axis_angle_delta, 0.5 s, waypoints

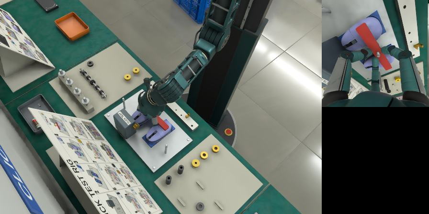R 372 -75 63, -6 4 -100, -25 97 5, 23, tips 0 -17 151, 22 13 153, -14 8 151. Base. Camera 819 212 1051, -44 -25 -86, -54 84 3

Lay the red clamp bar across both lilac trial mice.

position: 0.0 0.0 0.0; rotation: -0.54 -0.84 0.00 0.7; gripper: 5.0; thumb: 0.0 -1.7 0.2; index: 0.8 0.4 0.0; middle: -1.6 0.9 0.2
base: 0.0 0.0 0.0
